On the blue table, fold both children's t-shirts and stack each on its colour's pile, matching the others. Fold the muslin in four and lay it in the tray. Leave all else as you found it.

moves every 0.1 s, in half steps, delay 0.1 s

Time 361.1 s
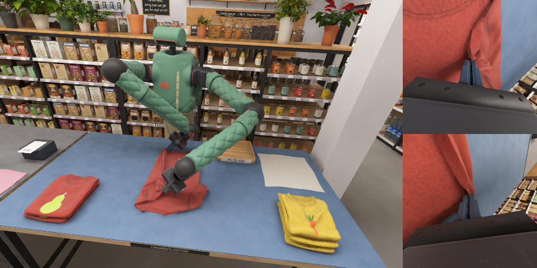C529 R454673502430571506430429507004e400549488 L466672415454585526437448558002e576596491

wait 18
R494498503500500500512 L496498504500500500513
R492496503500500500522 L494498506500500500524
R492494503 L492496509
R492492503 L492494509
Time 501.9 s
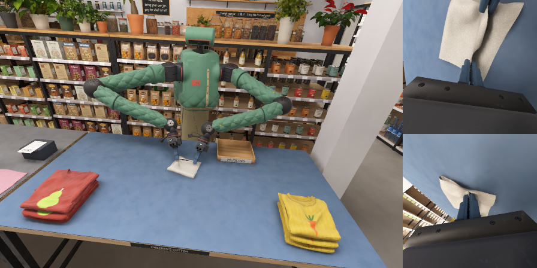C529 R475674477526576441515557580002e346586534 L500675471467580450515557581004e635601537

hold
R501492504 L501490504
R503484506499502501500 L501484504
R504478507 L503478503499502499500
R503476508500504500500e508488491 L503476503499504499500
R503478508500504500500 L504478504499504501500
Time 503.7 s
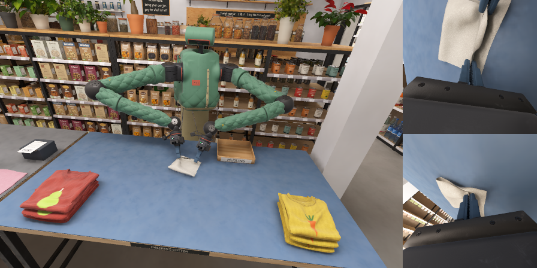C529 R477674482520576439522558579002e349588531 L502674474463580452522557579004e638600539

hold
L501498501
hold
R499498501
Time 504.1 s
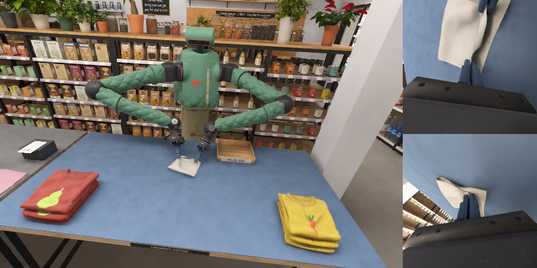C529 R477674482520576439522558579002e349588531 L502674474463580452522557579004e638600539

L501498501
hold
hold
hold
R500494497500500500516 L500494497500500500514
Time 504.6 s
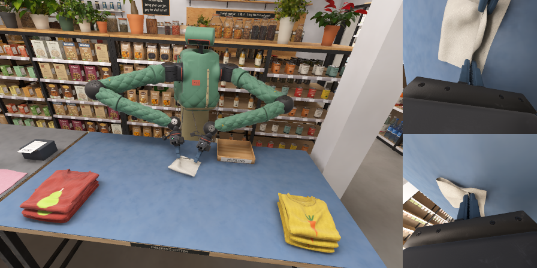C529 R476674482521576439522558579002e348588531 L502675474463580452522557579004e638600539

R499490493500500500532 L500490492500500500530
R497488489 L497486489
R499488490500500500534 L497488489500500500528
R499490493 L499490493
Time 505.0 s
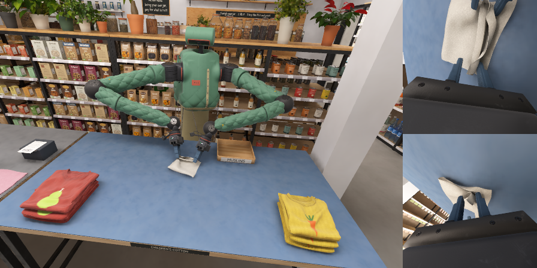C529 R476673480521576439522557579040e348587532 L501673471463580453522557579040e637598537

R499492496 L500492497
L500494500
R503496503
R504496513501500501500 L504498513
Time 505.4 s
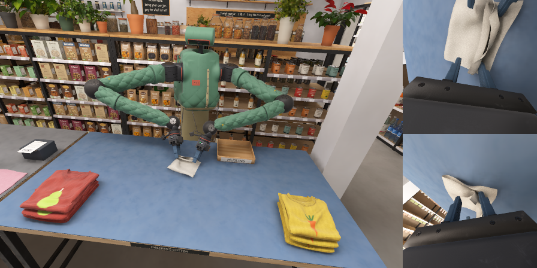C529 R475672479521576439522557579040e347587532 L501672471463580453522557579040e637598537

R507496524504500501500e510496490 L507498524504500499500
R512496537507500499500e508496491 L512496537508500497500
R513494544510500496500e506498494 L513494544508500497500e509484503
R510494535513502496500 L510494538511500497500
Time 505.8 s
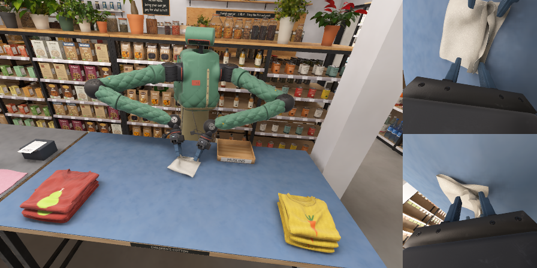C529 R477672484521579442523554581040e348586531 L502672476464582456523554581040e638597538

R507490521514502497500 L507488521514502497500
R504486510514500497500 L503484508516502496500
R503480506514500497500 L503480506514502494500
R501470504514500494500 L501470504514502494500
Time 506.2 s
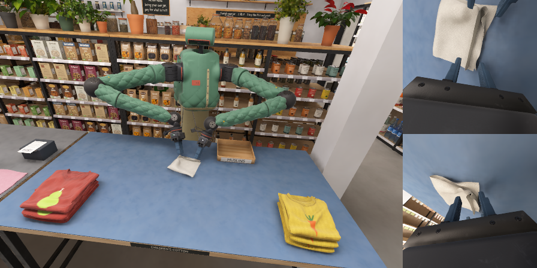C529 R478669488523584451525543587040e347583532 L503669480467588466525543587040e638590537

R503462506514502494500 L501464504516500496500
R503460506516502496500 L501458504514500497500
R503458503514500497500e499470499 L501458504514502497500
R501464501511500497500 L501464504511502497500
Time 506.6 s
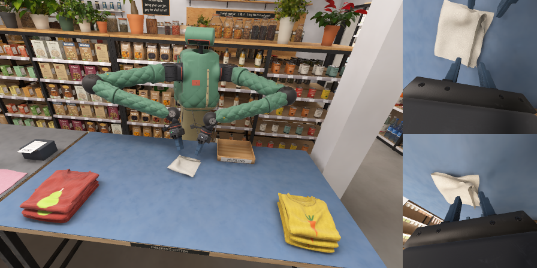C529 R478661489526588461527533591040e345578534 L504662481469592476527533591040e637583535

R501474501507500499500 L501474501507500499500
R501486501 L501486501504500499500
R501492501
hold
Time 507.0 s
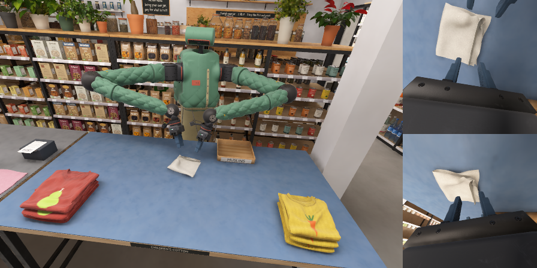C529 R478658489527589463527529592040e345576534 L503658480470593480528529592040e636581535

hold
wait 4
R500498494503502500500 L501498496501500499500
R500498483506504497500 L500498483504502499500
R497498469510504496500 L497498469510504496500e470502482
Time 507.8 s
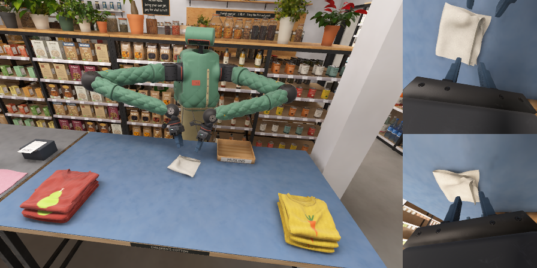C529 R478658488527590464528528592040e345576534 L503658479471594480528528592040e635581534

R494498460514504497497 L494500455514506494500e457502475
R493498453516506496500 L491500449516506493500e447504471
R491500455517506494500 L491500449517506494497e445512471
R490500456517506494500 L490500451517506494500e442510471
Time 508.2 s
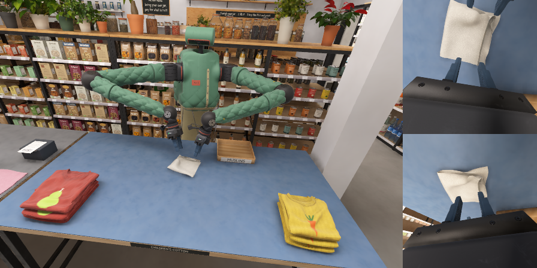C529 R477659478528592473533517593037e346574533 L502659469474596492533517593040e626580529

R490502459516506496500 L488502455516506493500e440514472
R487502459514506494500 L486502455514506494500
R484506459514506494500e513502487 L483506455514504494500
R480516461514506494500 L478516456511504494500
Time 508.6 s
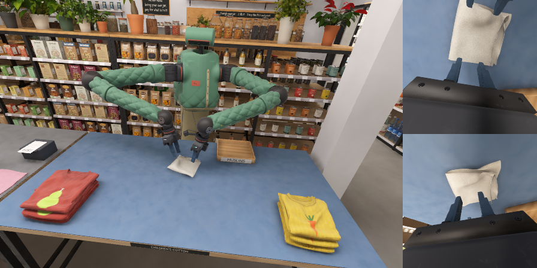C529 R474660468532593483537504593037e347575532 L499661458478597505537503593037e613582523

R480526463513506496500 L476526459511506494500
R483534472510504496500 L481534468510504496500
R490532479510502496500 L487532476507502496500
R496528490 L496528490506502497500
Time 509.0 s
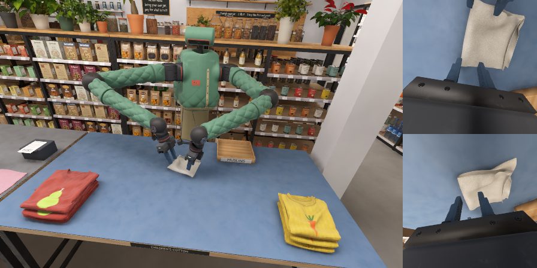C529 R469667461535593491540494591037e349578531 L494667450482597514540494591037e601588519

R499520496501502499500 L500518497
L501508501500500500500
R500500503500500500500
hold
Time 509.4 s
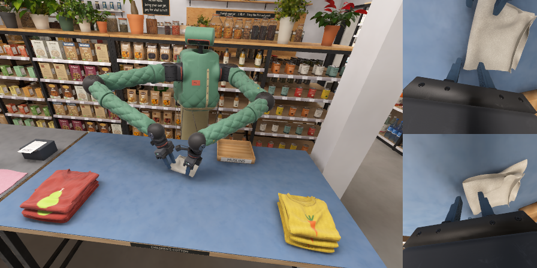C529 R469671459536593493541492591037e349580530 L494671449483597517541491591037e599590519

hold
R501502501 L501502501
R501506501 L501508501
R503512503 L501512501
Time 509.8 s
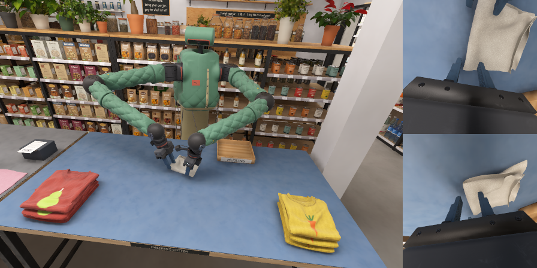C529 R469671459536593493541491591037e349580530 L494671449483597517541491591037e599590519

R503514503 L501512501
R501514504 L503514503e477516495
R500512503 L501514504e477514495
R501510504 L501510504
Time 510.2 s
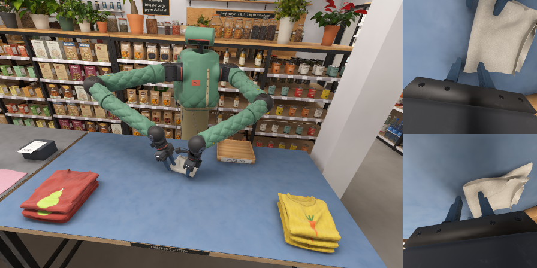C529 R469675459536593493541491591037e349581530 L494675449484597517541491591037e598592519

R503508503 L503508503
R503504503
L501500501
hold
